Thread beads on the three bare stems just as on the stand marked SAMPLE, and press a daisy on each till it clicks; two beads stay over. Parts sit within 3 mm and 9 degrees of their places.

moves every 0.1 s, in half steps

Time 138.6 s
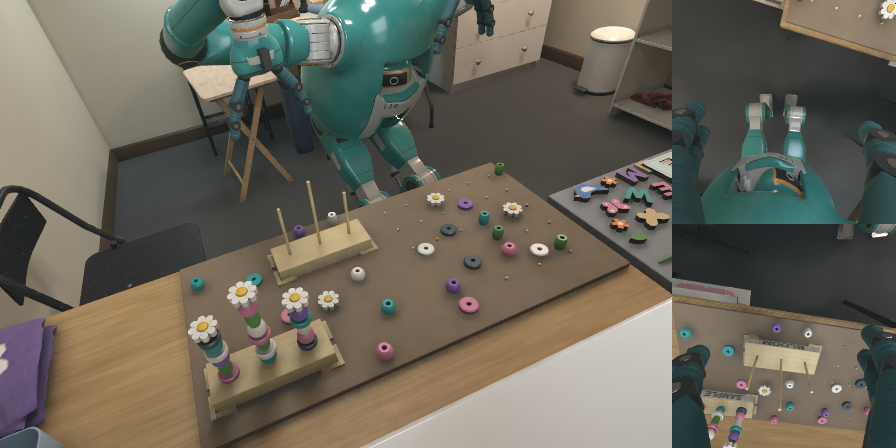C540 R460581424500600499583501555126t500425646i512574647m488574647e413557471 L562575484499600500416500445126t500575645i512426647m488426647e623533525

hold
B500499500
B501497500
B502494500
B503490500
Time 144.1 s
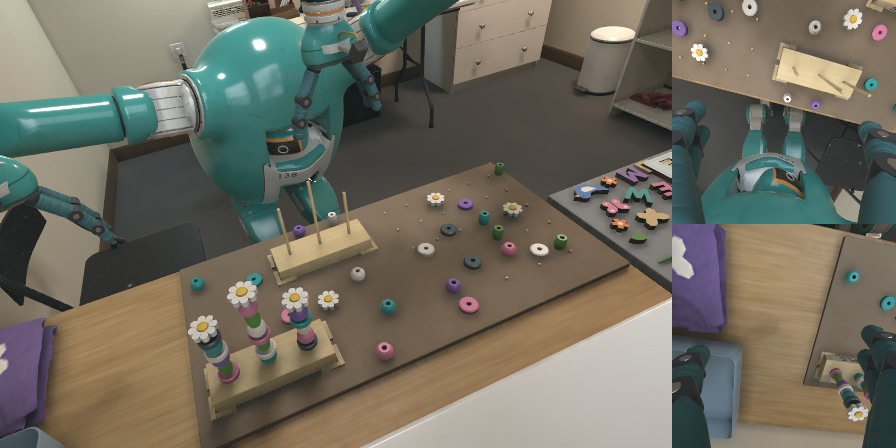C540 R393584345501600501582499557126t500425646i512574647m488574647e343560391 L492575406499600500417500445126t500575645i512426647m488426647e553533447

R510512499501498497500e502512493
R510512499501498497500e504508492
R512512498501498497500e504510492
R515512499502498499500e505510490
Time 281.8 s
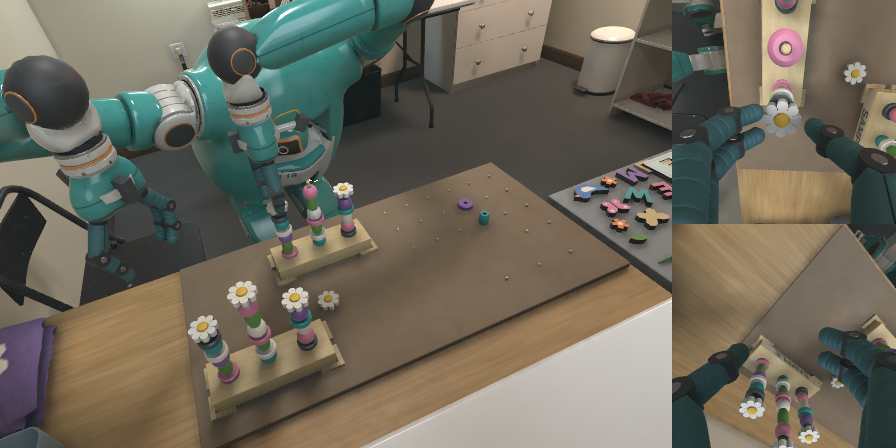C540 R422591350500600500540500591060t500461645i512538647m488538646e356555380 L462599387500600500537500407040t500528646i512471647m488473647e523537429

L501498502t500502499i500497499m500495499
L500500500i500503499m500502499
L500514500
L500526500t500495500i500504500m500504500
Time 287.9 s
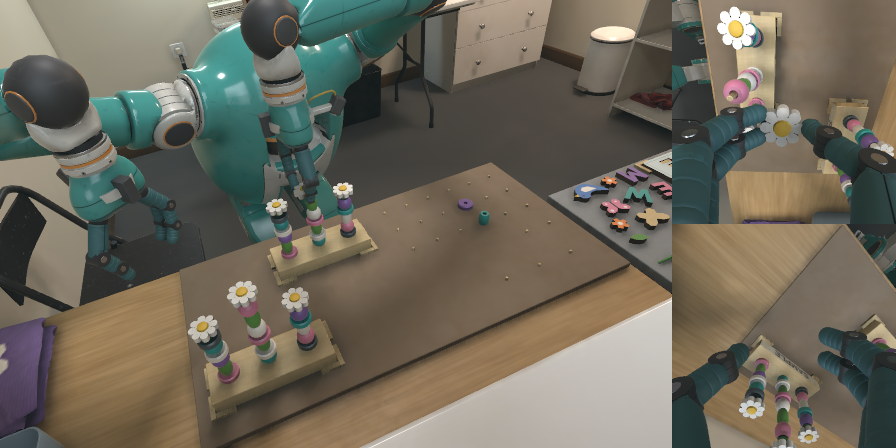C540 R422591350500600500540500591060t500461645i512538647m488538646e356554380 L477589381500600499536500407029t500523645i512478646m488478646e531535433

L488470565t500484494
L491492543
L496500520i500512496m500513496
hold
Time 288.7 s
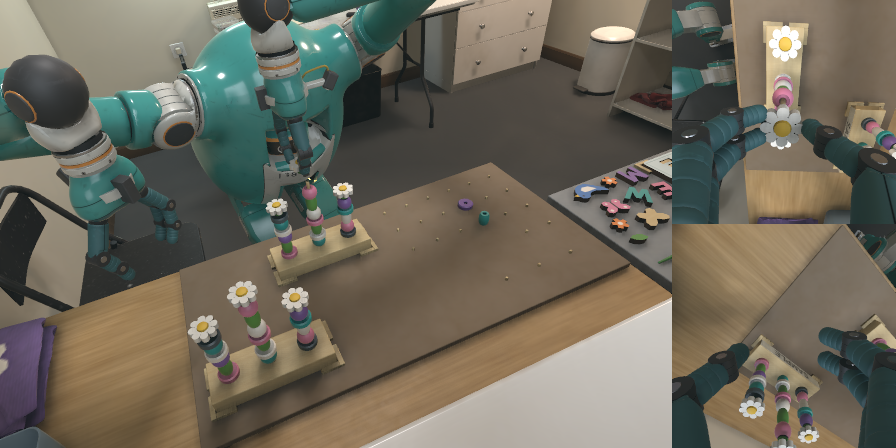C540 R422591350500600500540501591060t500461645i512538647m488538646e356554380 L475587392500600500536500407028t500523645i512478646m488478646e535531436

L510532505
L504524501e505502503
L500520500e500502500
L500516500t500488496i500509497m500510497
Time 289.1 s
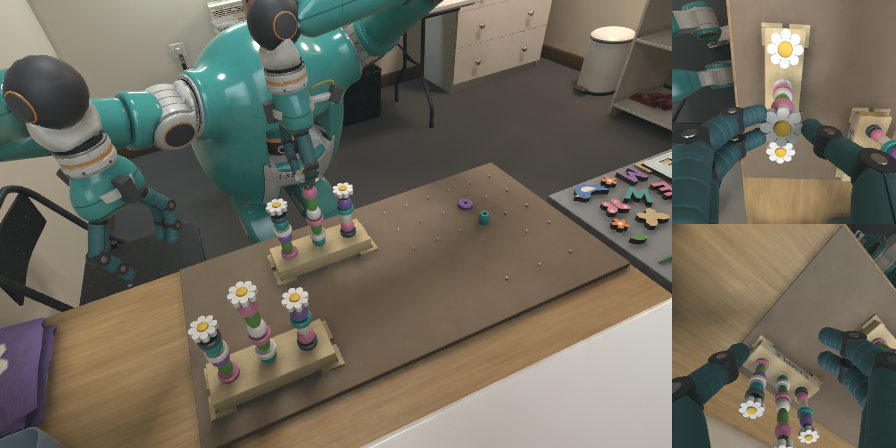C540 R422591350500600500540500591060t500461645i512538647m488538646e356555380 L476592392500600500536500407028t500523645i512478646m488478646e536533436

L500512500t500496499i500503499m500503499
L500510500t500501500i500499500m500499500
Lt500502500i500498500m500498500
Lt500503500i500497500m500497500
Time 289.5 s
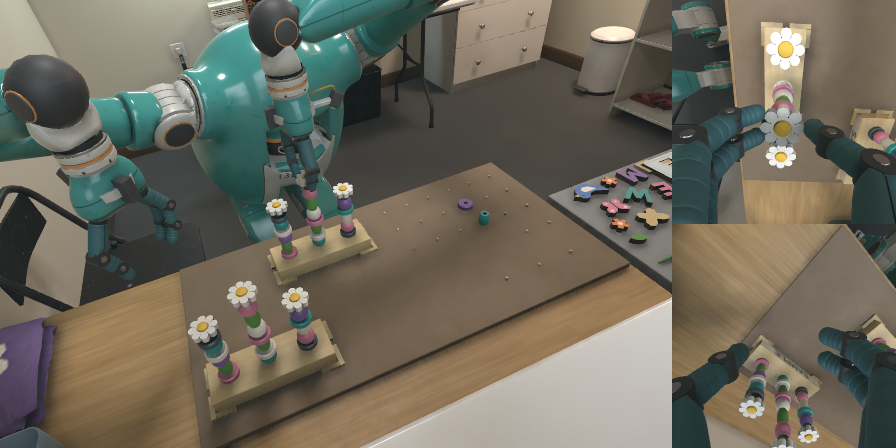C540 R422591350500600500540501591060t500461645i512538647m488538646e356555380 L476594392500600500536500407033t500526645i512476646m488476646e537534436

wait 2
Li500499500m500499500
L500498500
L500486500t500497500i500502500m500503500
L502474499
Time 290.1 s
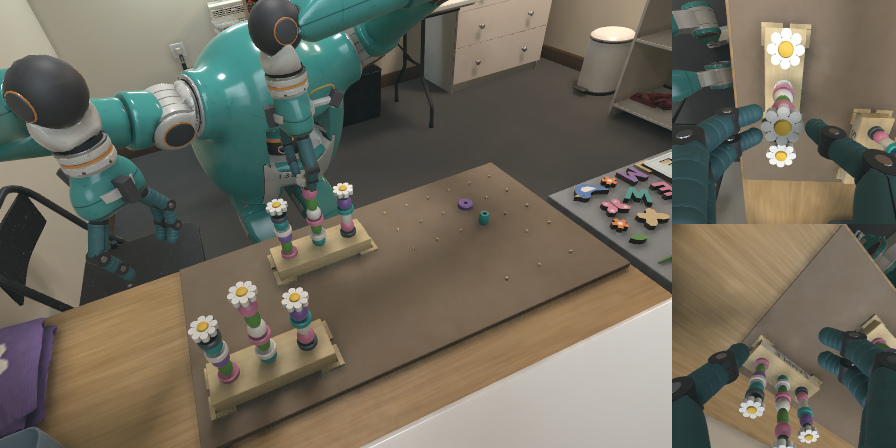C540 R422591350500600500540501591060t500461645i512538647m488538646e356555380 L476593392500600500536500407036t500527645i512474646m488474646e537533436

L502480499t500496500i500504500m500505500
L500492500t500496500i500504500m500504500
Lt500496500m500504500
Lt500496500i500504500m500504500
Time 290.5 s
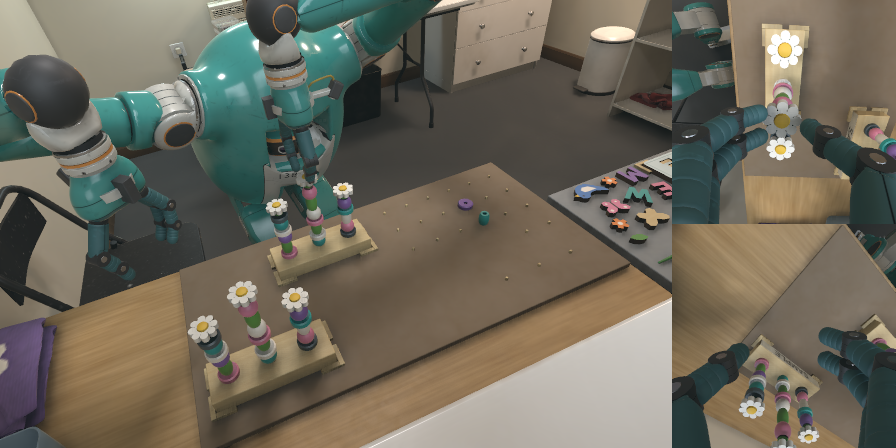C540 R422591350500600500540501591060t500461645i512538647m488538646e356555380 L476590392500600500536500407026t500522645i512478646m488479646e536532437

Lt500497500i500504500
Lt500497499i500502500m500503499
Lt500489496i500508498m500509497
L500502500t500498500i500501500m500501500
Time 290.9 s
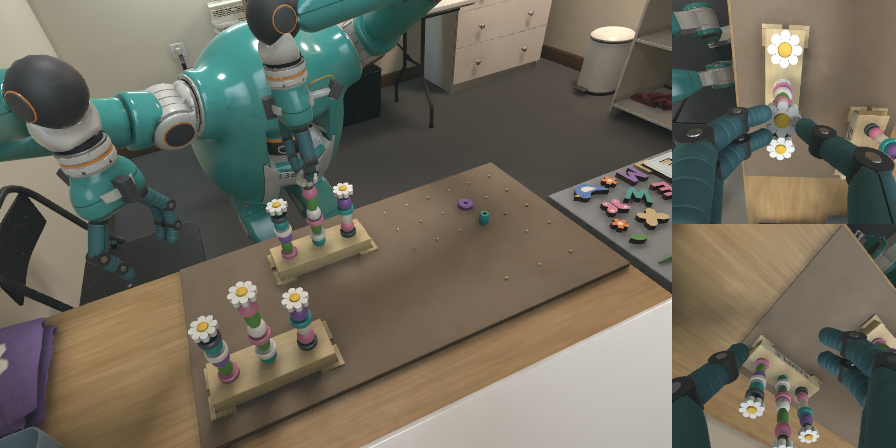C540 R422591350500600500540501591060t500461645i512538647m488538646e356555380 L476590392500600500536500407017t500517644i512483646m488484645e536532437

L500510500t500494498i500505499m500505499
L500518500t500505503i500498502m500496502
L500522500i500498501
L502526499t500506502
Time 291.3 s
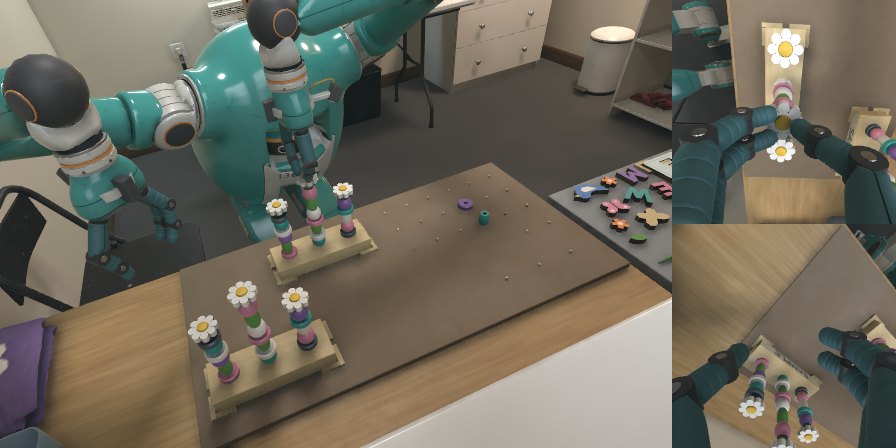C540 R422591350500600499540501591060t500461645i512538647m488538646e356555380 L476591392500600500536500407011t500514644i512486645m488487645e537533436

Lt500507502i500496502m500494502
L502522499t500510503i500493503m500491503
L501506497t500511503i500491503m500490503
L501492497t500514503i500488503m500486503
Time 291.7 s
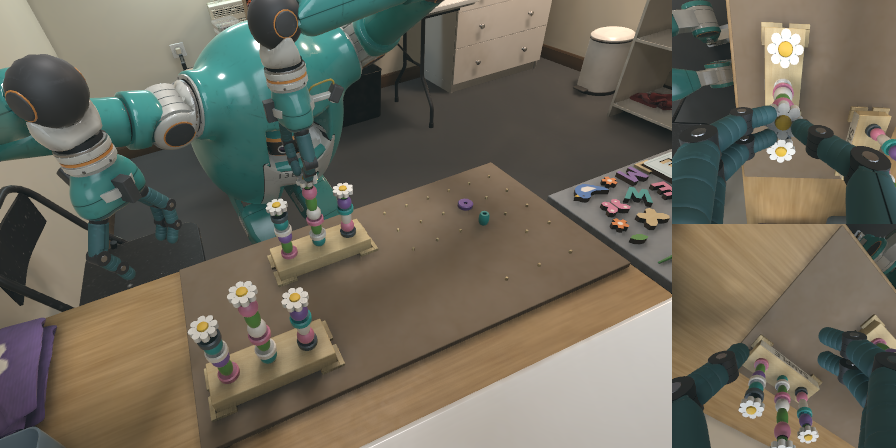C540 R422591350500600500540501591060t500461645i512538647m488538646e356555380 L476592392500600500536500407017t500518645i512484645m488485645e537533436

L500490500t500515501i500481502m500480502
Lt500506500i500487501m500486501
Li500496499m500497499
L500502500t500498499i500502499m500503499
